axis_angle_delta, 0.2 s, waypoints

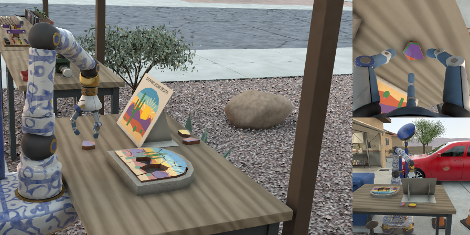R 289 239 66, 0 -1 -100, -26 96 -1, 74, tips 0 -45 146, 39 23 146, -39 23 146. Base. Camera -183 -1535 709, 41 86 -30, 91 -41 6

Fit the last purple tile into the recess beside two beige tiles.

position: 0.0 0.1 -0.2; rotation: 0.42 0.81 0.40 0.5; gripper: 7.5; thumb: 0.0 0.0 0.0; index: 0.0 0.0 0.0; middle: 0.0 0.0 0.0
base: 0.0 0.0 0.0
